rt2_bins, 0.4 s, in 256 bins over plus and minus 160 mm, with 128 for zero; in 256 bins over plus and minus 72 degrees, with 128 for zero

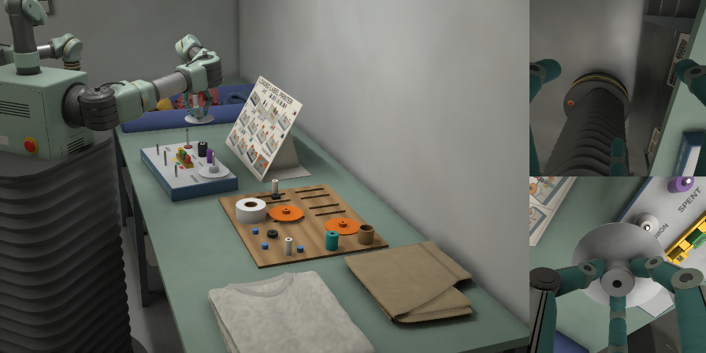R 612 -191 194, 8 -7 -99, -82 56 -11, 28, tips 0 -22 146, 19 11 146, -19 11 146. L 564 316 163, 0 0 -100, 96 -26 0, 120, tips 0 68 147, 59 -34 146, -59 -34 147. Base. Camera -1246 -1264 866, 84 37 -40, 40 -92 0

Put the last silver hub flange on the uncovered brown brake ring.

0 134 156 114 128 128 129 231 128 128 128 128 128 128 128 128 128 128 129 128 128 128 128 40 128 128 128 128 128 128 128 128 128 128 128 128
